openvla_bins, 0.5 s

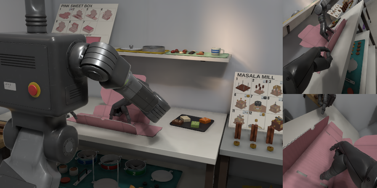R -114 141 1467, -2 95 31, -92 -13 36, 65, tips 16 -11 123, 17 95 126, 6 44 74, -10 40 66, -21 39 59. L -385 135 1390, 22 88 41, -90 35 -27, 0, tips 32 -78 94, 29 -110 121, 5 -40 64, -10 -37 59, -22 -38 54. Base. Camera 536, 2 -97 -26

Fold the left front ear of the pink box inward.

128 128 128 128 128 128 179 128 127 128 127 131 127 128 128 128 128 128 128 128 128 128 128 128 128 128 128 128 1 128 128 128 128 128 128 128 128 128 128 128 128 128 128 128 128 128 128
